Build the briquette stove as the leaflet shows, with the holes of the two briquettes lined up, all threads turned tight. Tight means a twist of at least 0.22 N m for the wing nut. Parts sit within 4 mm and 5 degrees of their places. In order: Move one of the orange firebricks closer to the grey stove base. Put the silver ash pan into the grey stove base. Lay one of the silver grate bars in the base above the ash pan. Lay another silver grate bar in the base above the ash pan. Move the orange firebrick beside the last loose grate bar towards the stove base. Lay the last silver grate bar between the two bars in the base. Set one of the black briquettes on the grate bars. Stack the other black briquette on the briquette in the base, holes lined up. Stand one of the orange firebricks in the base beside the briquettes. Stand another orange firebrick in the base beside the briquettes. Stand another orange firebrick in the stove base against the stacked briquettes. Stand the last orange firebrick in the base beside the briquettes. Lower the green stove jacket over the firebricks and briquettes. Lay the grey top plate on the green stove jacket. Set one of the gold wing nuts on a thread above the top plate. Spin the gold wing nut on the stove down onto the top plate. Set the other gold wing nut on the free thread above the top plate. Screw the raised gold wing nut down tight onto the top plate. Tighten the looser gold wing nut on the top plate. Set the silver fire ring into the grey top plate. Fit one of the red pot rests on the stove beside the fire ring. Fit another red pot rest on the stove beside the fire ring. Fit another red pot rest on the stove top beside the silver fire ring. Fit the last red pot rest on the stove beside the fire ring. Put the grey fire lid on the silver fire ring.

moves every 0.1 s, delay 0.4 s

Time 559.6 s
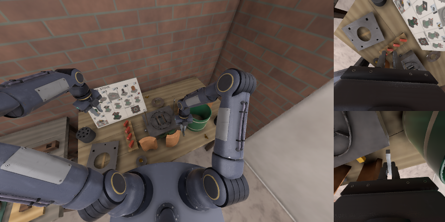C554 R528675343504597475599500516010e558558319 L408624340499600500535500594019e412538266

R450489531500493500500
R448502531500492500500
R454516528501492500500
R468533519501492501500
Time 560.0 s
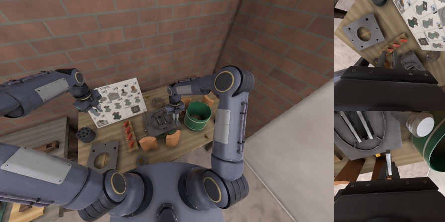C554 R511659354507596475596500527010e549558320 L408624340499600500535500594019e413538266

R484544510501493501500
R495540504
R500528501501499500500
R502516499
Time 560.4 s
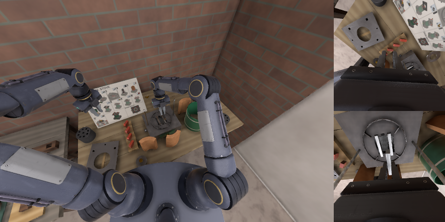C554 R492665366510596475592500539010e532573328 L408624339499600500535500594019e413538266

R501507499
R501502499
Re503503502
hold
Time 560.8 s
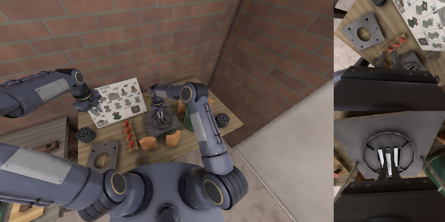C554 R490679367511597476591500542010e529581331 L408624339500600500535500594019e413538266

hold
hold
hold
hold
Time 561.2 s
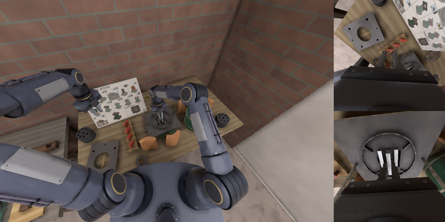C554 R490679367511597476591500542010e530582332 L408624339500600500535500594019e413538266

hold
hold
R501499499
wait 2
R500501498500500501500
R500503498499500502500
R500506498
R500507499
R500504499
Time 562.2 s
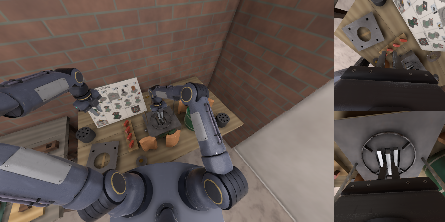C554 R490680367510597476591500542010e530582332 L408624339500600500535500594019e413538266

R501501499
hold
hold
hold
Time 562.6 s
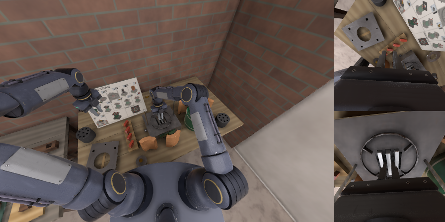C554 R490682367509597476591502542010e530584333 L408624339500600500535500594019e413538266

R500500499500500500510
R500500499500500500509
hold
R501499499
R501493499 L495504499500499500540
R501480499500501500500 L485513499500497500540
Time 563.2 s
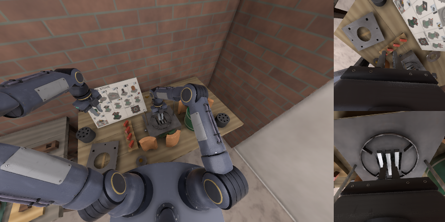C554 R490682367509597476591502542016e530584333 L408624339500600500535500594019e413538266

R502462499502504501500 L473524499500495500540
R503448499503508501500 L463533498500493500540
R512445498503511501500 L456538498500492500540e480515515
R527451496504512501500 L454539499500492500540
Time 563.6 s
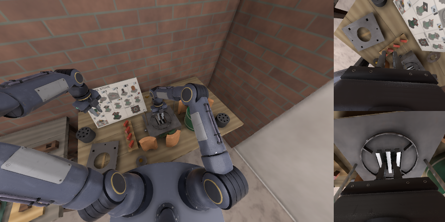C554 R490679366509596475591502541019e531582332 L405627340500600500533500594019e412539267

R542460493504513501500 L455538499501492500540
R551466492504513501500 L454539499501491500540
R556471491503512500500 L453540499500491501531
R556473491503511500500 L453541499500492501500
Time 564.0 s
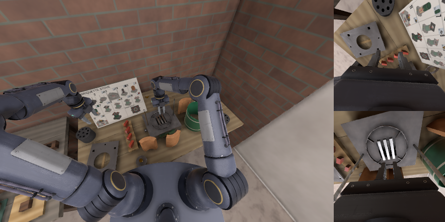C554 R496657366504598480596502528019e540565325 L387643340500600500522500597065e404545274

R556473490504511500500 L454540499500492501500
R555474490504512500500 L456538499501492500500
R555474491503512499500 L466535499501493500500
R556473492503511499500 L480532499
